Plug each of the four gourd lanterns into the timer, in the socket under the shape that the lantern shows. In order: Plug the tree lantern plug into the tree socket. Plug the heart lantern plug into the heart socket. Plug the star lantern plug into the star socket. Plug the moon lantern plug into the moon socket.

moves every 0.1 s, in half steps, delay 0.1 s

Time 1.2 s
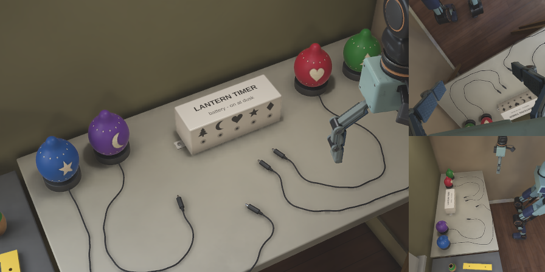C548 R565701423499600501402499482138e592592348

hold
B505502500
B517505500
B531510500
B544514499
B550516499
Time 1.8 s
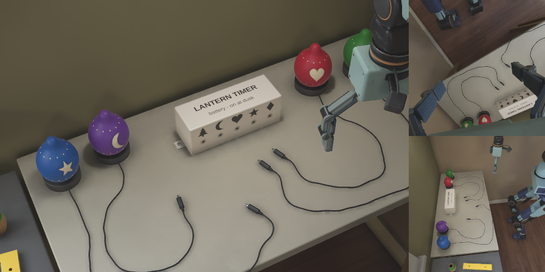C548 R561700431499600501402499482138e589592354

B549516499
B540513500
B528509500
B512504500
hold
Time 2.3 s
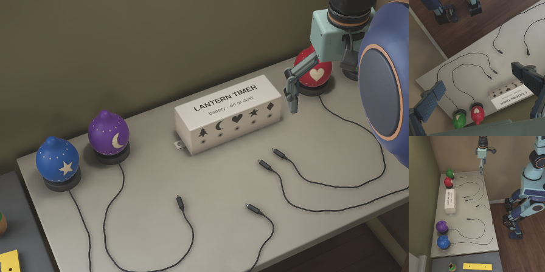C548 R550701452500600500402500482138e576592376

hold
hold
hold
hold
R494514508500496500460
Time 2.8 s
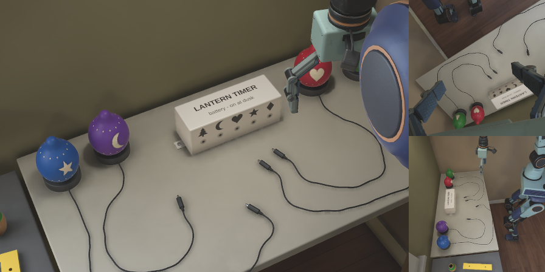C548 R550701451499600501402499482138e577592376

R486532518500490500460
R477552528502486500460
R473566535502482502460
R469576541502480502460
R467582545502482502460
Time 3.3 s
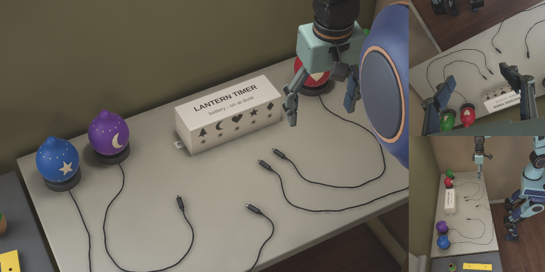C548 R544715459499600501405499468085e571597389

R465582545504482502460
R467578543504482502462
R467578543504480500500
R467580545504480500500
R465582545502482502500
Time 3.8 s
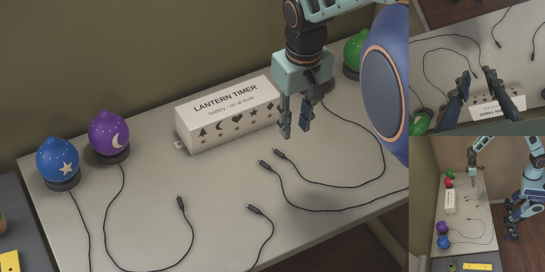C548 R536735470498600503412500453032e564607405

R467582543502482502500
R469584541504482502500
R471584537504482502500
R477582528504480502500
R484576522504480502500
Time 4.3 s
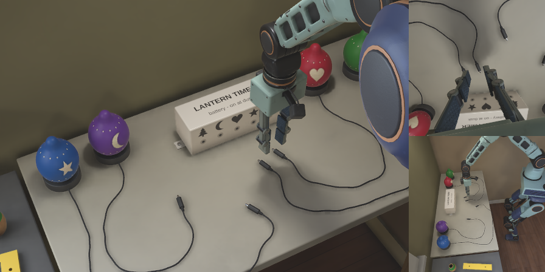C548 R527761481497600504422500437032e557628424

R492558512502486502500
R498542504502490502500
R500520500502494502500
hold
R500500500
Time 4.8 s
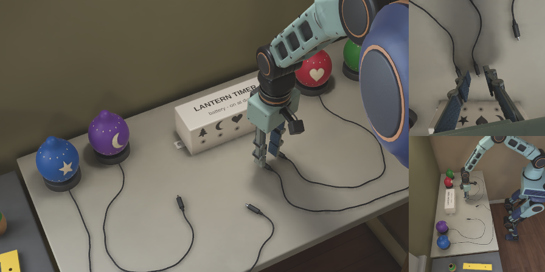C548 R526770483495600504428500431032e556635428

hold
R500502500
R500510500
R500520500
R500528500
R500530500502498500500
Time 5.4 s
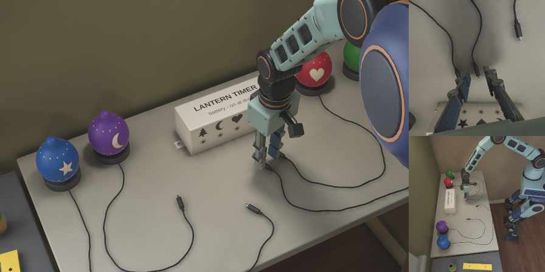C548 R526773483495600504428500431032e556636429

R500526502
R500518500
hold
R498502500
hold
hold
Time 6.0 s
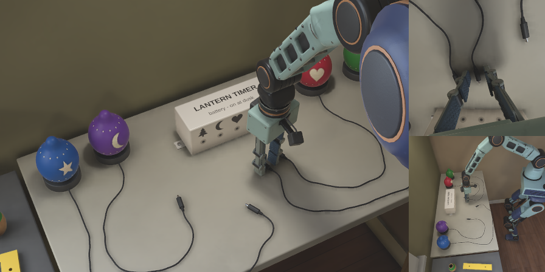C548 R526778483495600505428500430032e555640431

R500502500500502500468
hold
hold
hold
hold
hold
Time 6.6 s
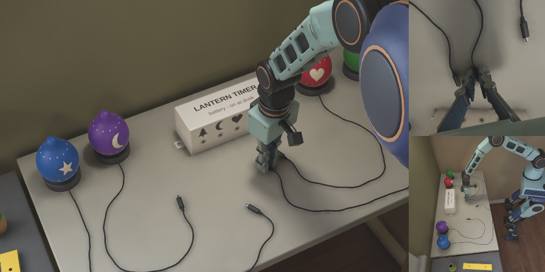C548 R526778483495600505428500431010e555640431

hold
hold
hold
hold
R490484502500504500500
R478470502500510500500
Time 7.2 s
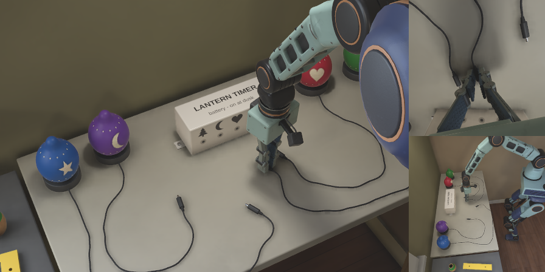C548 R525777483495600505427500432010e554639430

R454466503500514500500
R432474503500516500500
R416486504500520498500
R410498504500520498500
R414500510502518500500
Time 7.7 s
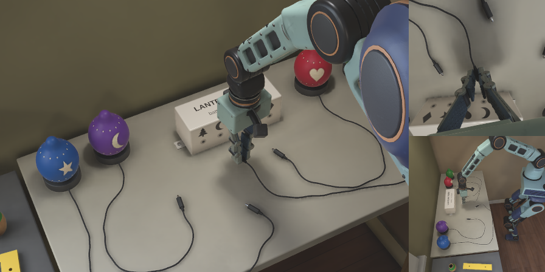C548 R506771484497600506417501444010e542642425

R426500516502518502500
R452500521502516502500
R473500525500512502500
R488500516500506502500
hold
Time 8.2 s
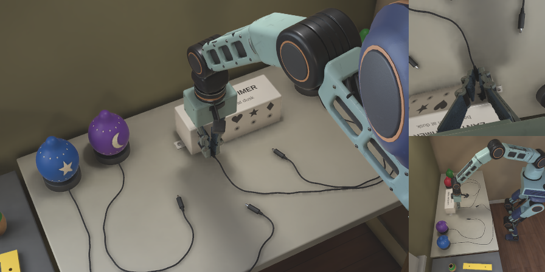C548 R494771488497600506411500455010e536649425

hold
hold
R496500502
R494500506
R494500508
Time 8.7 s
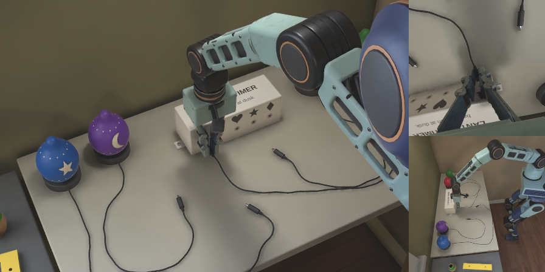C548 R494771489497600507411500455010e536650425

R494500510
R494500512
R492500514
R490498518504502502500
R488498522
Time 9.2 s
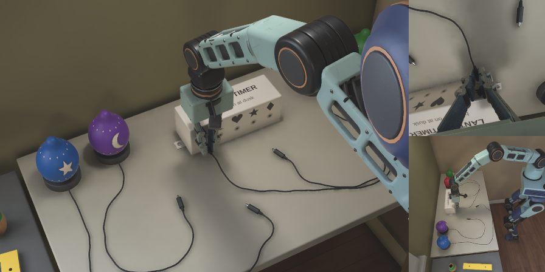C548 R493771490498600505410500455010e535653426

R487496526506500504500
R487496528
R485496530508500504500
R485496532
R485496530510500506500
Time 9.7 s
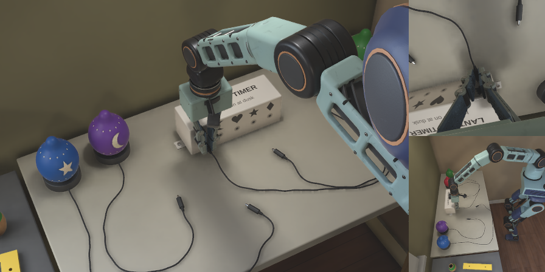C548 R492771491498600505410500456010e535655427

hold
hold
R492496516506500504500
R496498508504500502500
R498500502502500502500
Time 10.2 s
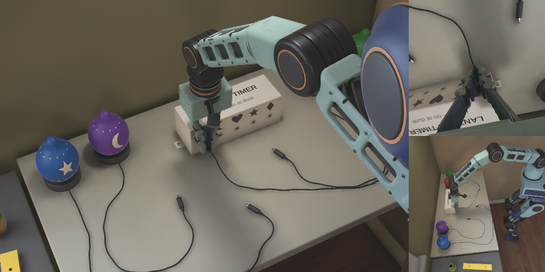C548 R492771492497600506410500455010e535654426

R500500498
R500500498500500500500
hold
hold
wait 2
R502500498500500500522
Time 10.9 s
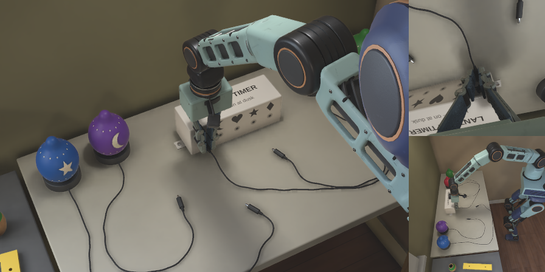C548 R492771492497600506410500455010e535653426

hold
hold
hold
hold
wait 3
R502482498
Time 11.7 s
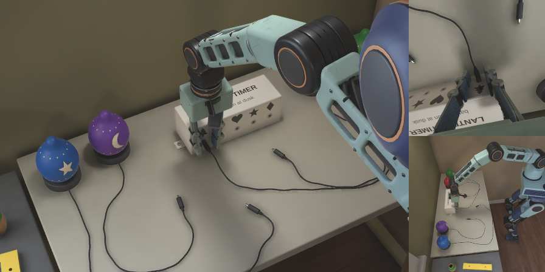C548 R492771491497600506410500455032e535653426

R508464496500498500500
R532454495500492500500
R562462495500486500500
R586478498498482500500
R598494500498482500500
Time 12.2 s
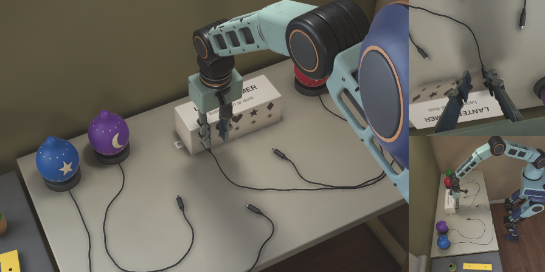C548 R500763491497600507413500450032e540643425

R600504500498482500500
R600506500500482500500
R590516500500482500500
R578528500498482498500
R554534501498486498500
